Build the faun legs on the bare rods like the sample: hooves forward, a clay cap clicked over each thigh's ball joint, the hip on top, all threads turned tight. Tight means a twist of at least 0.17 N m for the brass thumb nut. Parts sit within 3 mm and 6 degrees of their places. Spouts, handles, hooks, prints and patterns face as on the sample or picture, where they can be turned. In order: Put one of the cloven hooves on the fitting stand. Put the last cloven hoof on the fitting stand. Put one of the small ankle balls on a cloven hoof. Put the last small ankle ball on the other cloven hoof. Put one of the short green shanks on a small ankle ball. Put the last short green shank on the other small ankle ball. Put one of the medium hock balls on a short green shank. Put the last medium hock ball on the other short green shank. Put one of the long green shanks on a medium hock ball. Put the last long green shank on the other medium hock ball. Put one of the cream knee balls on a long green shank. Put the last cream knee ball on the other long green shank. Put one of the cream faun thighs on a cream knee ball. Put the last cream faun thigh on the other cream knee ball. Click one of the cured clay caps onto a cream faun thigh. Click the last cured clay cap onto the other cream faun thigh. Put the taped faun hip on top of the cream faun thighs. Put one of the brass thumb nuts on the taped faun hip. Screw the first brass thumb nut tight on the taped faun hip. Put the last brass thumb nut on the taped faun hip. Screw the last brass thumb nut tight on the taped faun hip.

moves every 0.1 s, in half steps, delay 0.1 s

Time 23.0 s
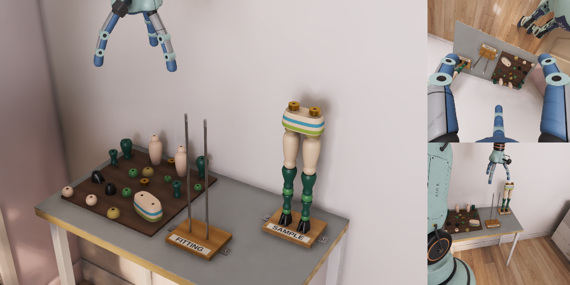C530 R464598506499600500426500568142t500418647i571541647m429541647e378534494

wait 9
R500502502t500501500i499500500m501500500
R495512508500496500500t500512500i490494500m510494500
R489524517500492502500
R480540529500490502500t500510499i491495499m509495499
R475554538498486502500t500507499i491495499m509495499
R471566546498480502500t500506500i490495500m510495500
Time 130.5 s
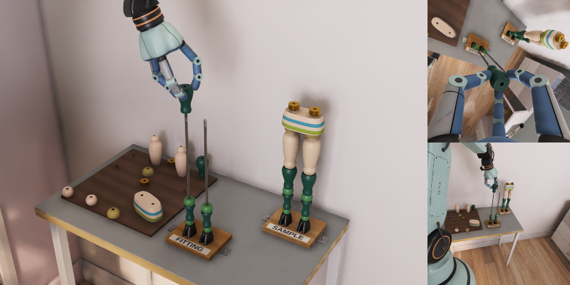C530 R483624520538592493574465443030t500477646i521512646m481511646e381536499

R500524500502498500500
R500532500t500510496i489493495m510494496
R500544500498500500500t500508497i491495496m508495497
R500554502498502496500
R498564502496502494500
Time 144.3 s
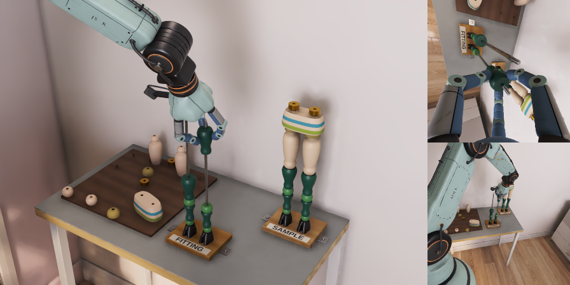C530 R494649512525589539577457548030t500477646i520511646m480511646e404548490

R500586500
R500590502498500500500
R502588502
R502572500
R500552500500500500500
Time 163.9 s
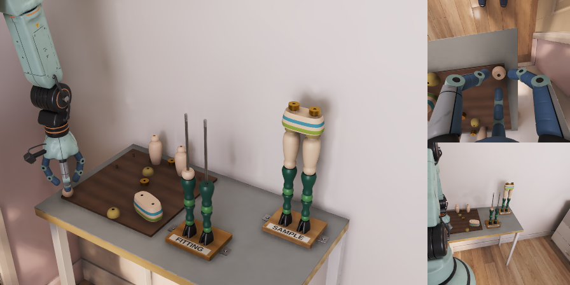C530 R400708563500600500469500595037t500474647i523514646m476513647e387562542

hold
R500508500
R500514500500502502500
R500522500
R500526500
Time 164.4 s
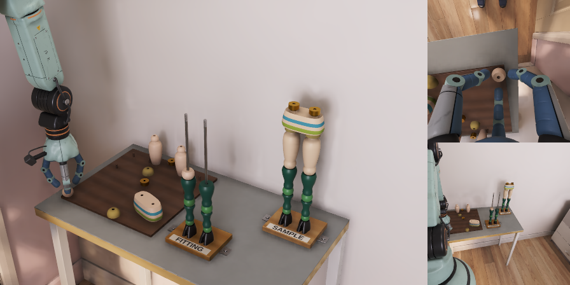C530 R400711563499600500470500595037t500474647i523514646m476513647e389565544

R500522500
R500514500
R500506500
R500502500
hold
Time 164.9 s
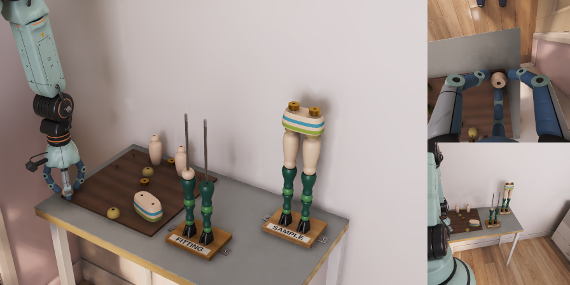C530 R400715563499600500470500595037t500474647i523514646m476513647e390568545

Rt500505500i496497500m505497499
hold
Rt500505500i496497500m505497500
Rt500505500i496498500m504498500
Rt500505500i496498500m504498500
Rt500502499i496498499m504498499
Rt500507496i490494495m510494495
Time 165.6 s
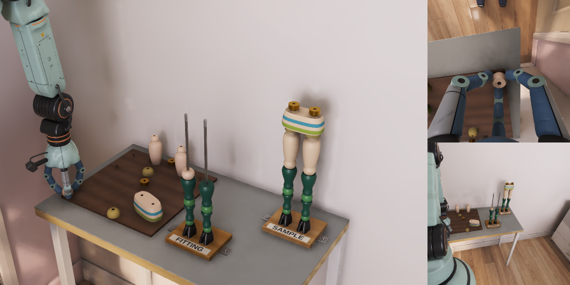C530 R400715563499600500470500595026t500480647i519511647m481511647e390567545

R500502500t500511494i485491491m516491491
Rt500512494i484490491m517491491
Rm516491491
Ri485492492
hold
hold
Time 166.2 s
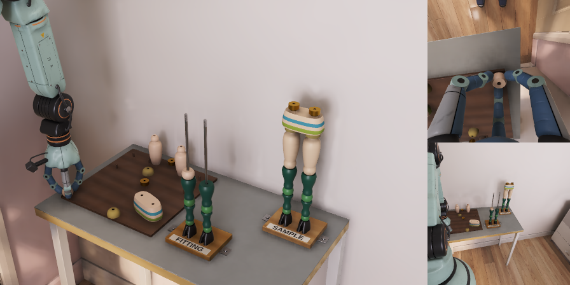C530 R400715563499600500470500595023t500481646i518510646m483510646e390568546

R500486500
R500468500
R502442500
R504420498
R512406493498498500500
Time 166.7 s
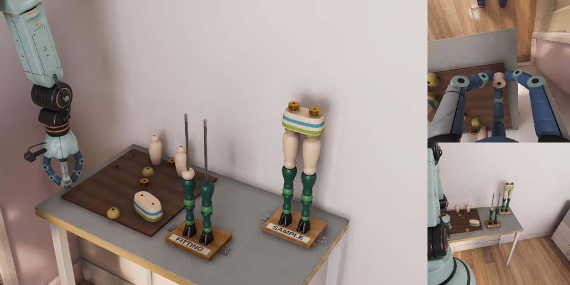C530 R401703563500600500470500595023t500481646i518510646m483510646e386558539

R525398486
R539402479500496500500
R552412471500494500500
R564424466498494500500
R575430463498494500500
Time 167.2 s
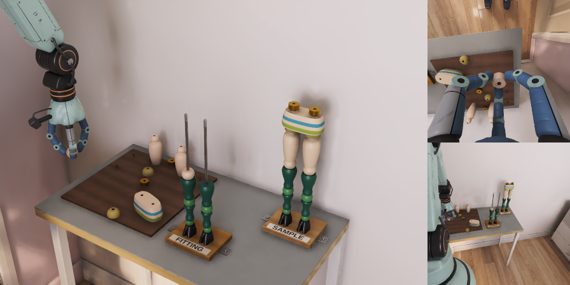C530 R413677556500600500466500594023t500481646i518510646m483510646e380543520

R579436459500492500500
R579436457500492500500
R579436459498492500500
R577438459498492500500
R579438459500492500500
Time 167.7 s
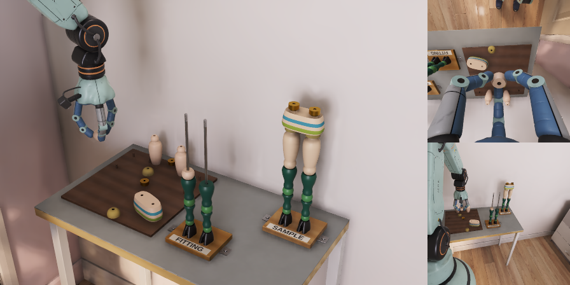C530 R434659545499600500459500591023t500481646i518510646m483510646e381538509

R579436459500492500500
R579436459498492498500
R579438459498492498500
R579440459498494500500
R581442457500494500500
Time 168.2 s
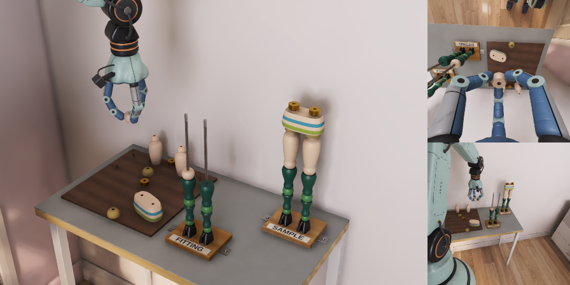C530 R456642533499600500452500588023t500481646i518510646m483510646e385539504

R583450455500492498500
R587458454498492498500
R593468452498492500500
R593480452500492500500
R589492454500492498500
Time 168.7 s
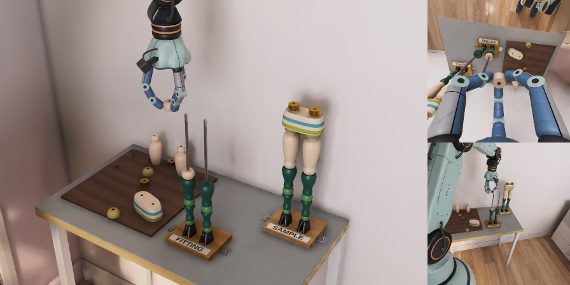C530 R480631520499600500446499584023t500481646i518510646m483510646e399546501

R579500457500492498500
R556504470
R533504482
R514502493
R504500498
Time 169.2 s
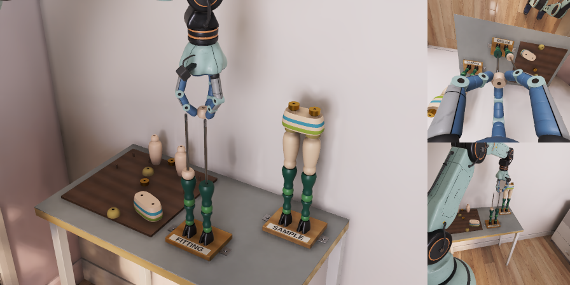C530 R494631513499600500443499582023t500481646i518510646m483510646e410554499

hold
R500500500500498500500
hold
hold
R498506500
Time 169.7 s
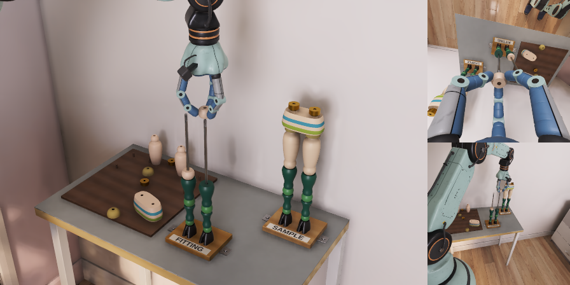C530 R494631513499600500442499582023t500481646i518510646m483510646e410554499

R500510500
R500512500502500500500
R500514500
R500524498
R500534500502500502500
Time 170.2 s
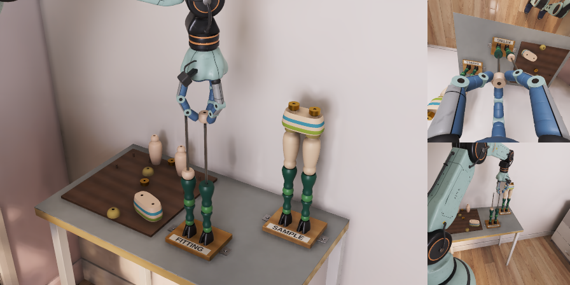C530 R494636512499600501442499582023t500481646i518510646m483510646e411555499

R502538500511500509500t500511495i484491491m517492491
R502538496521500515500
R502540494525500518500
R502540496527500520500
R502540496529500520500
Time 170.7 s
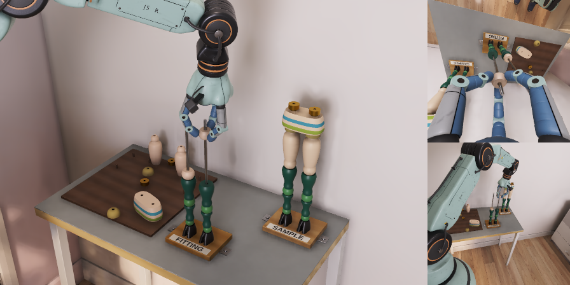C530 R494646512486597519444476579023t500481645i517510646m483510646e419563494

R502544498529500520500
R500546498525500518500
R500552498521500515500
R500566500
R498578502504500504500t500509497
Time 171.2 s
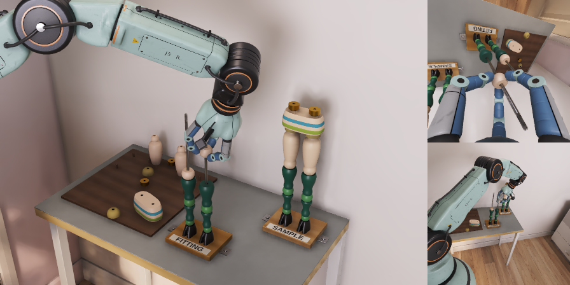C530 R495659512473589538449454572023t500482645i518511646m483511646e429577489

R498568502
R498554502
R498538502
R498524502
hold
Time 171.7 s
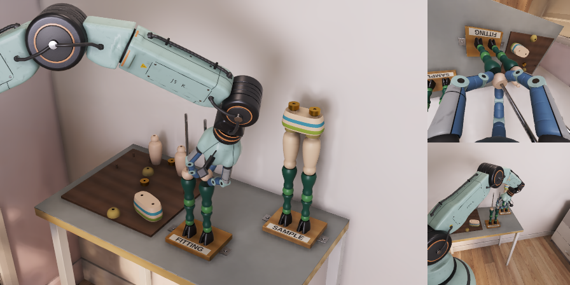C530 R495672512473588538449453572023t500482645i518511646m483511646e432583489

hold
R498504502
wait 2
R498508502
R498510502t500507498i487493494m513492494
R500508500t500502499i495498498m505497498
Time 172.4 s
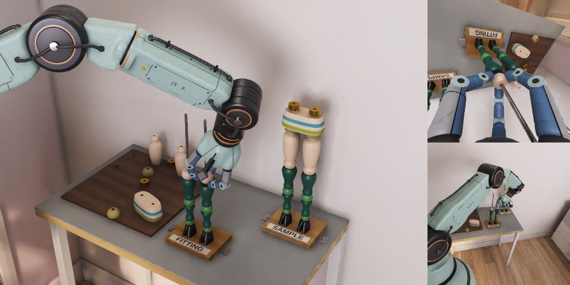C530 R495673512473588538449453572023t500482645i518511646m483511646e432583489

R500508498t500499500i501500500m499500500
R500506498t500496501i503501500m498501500
R502504498t500494501i504501500m497501500
R502504498m498501499
Rt500496501i501500500
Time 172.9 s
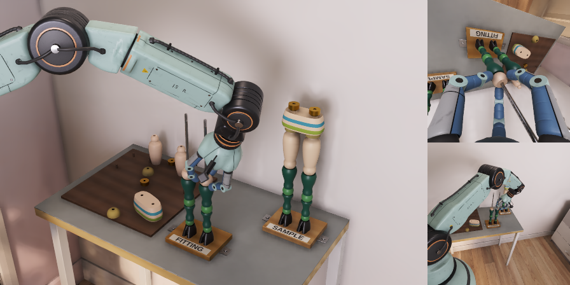C530 R495674511472588538449453572032t500478645i522513647m479513647e432584489

Rt500497501m498501500
Ri501500500
R500498498t500498500m499500500
R502488496
R507476488t500499500
R520476463
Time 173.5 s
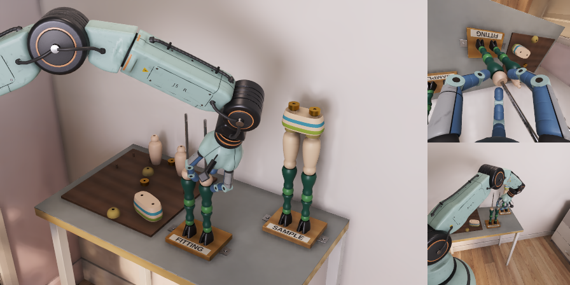C530 R496671510472588538449453572036t500474646i523513647m478513646e432584488

R524484437498504500500i499500500
R484498437494510500500t500503499i495497498m504497498
R433510454490516499500t500503500i497499500m502498500
R403510486488520499500t500504499i495497498m505497498
R395510515486520501500t500501501i500500501m500500501
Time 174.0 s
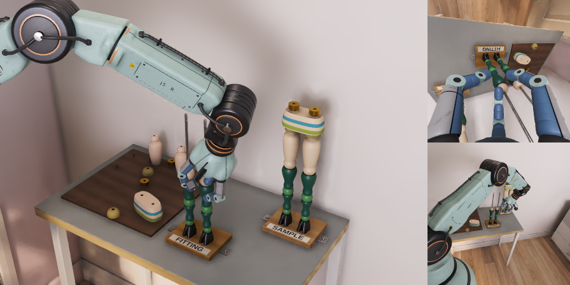C530 R486671498477591536458458580029t500477646i519511646m480511645e425571484

R399510541486520501500t500503499i495497498m504498499
R410508560488520499500t500498501i502501501m498501501
R429510579488522499500t500499501
R452512593488522499500
R475514603490522499500m499501501
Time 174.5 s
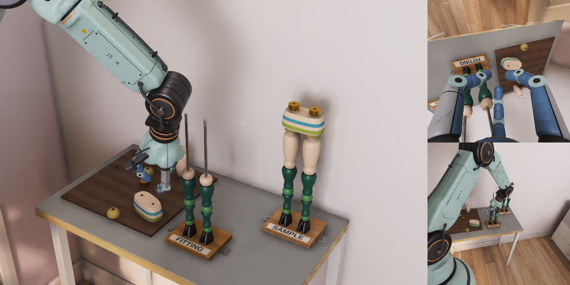C530 R465674516485595528475469592030t500477647i520511646m480511646e411555496

R495516606490522499500
R509516607492520499500
R519516605492520497500
R523516604492520495500
R525516606494520496500
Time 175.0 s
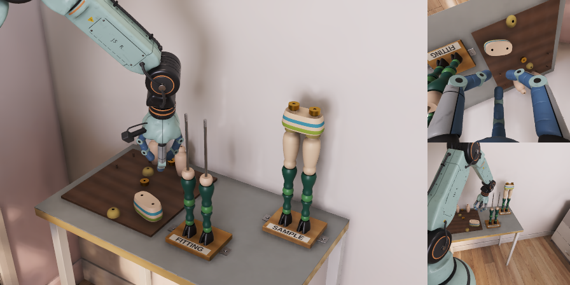C530 R468678545491597521494478597031t500477647i520512646m479512647e411560511

R527516608494520498500
R527516606494520498500
R525518604494520496500
R523520602494520494500
R516528593494520494500
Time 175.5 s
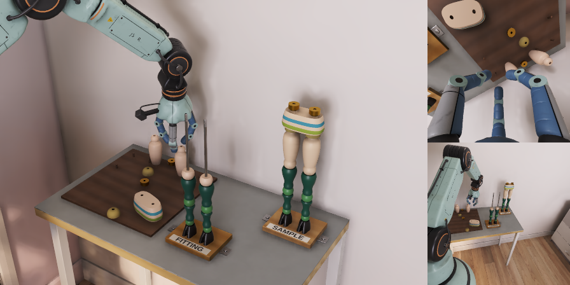C530 R475683574498599515511485598031t500477647i520512646m479512647e414574527

R509534579496518496500
R502532554498514496500
R500524530500508498500
R499512512500504498500
hold
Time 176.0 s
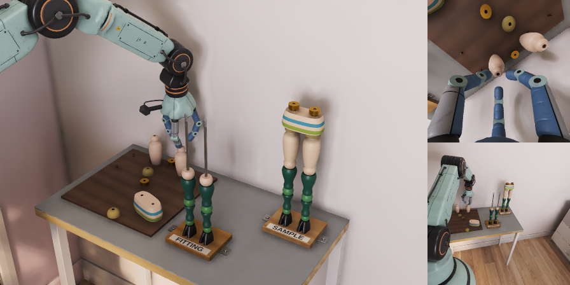C530 R476690586502599513522487597031t500477647i520512646m479512647e414584535

hold
hold
R500508500
R502516500502500500500
R502528500
